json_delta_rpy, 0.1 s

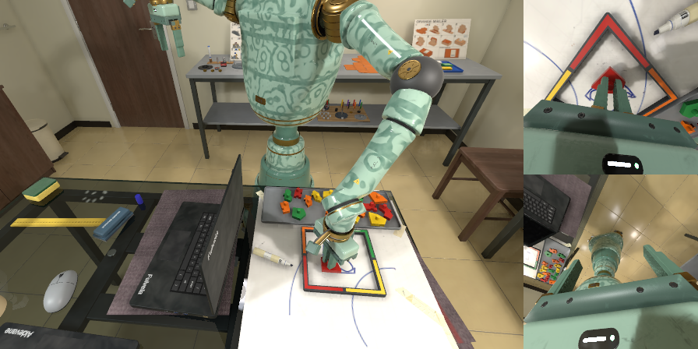R 386 -144 1207, 0 0 -100, 0 -100 0, 110. L 363 528 785, 1 0 -100, -26 -97 -1, 11. Base. Camera 734 708 1390, -49 -60 -63, -76 65 -3

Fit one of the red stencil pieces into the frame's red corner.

{"left": {"position": {"x": 7.6, "y": -0.4, "z": 8.1}, "grip": 0.06}}
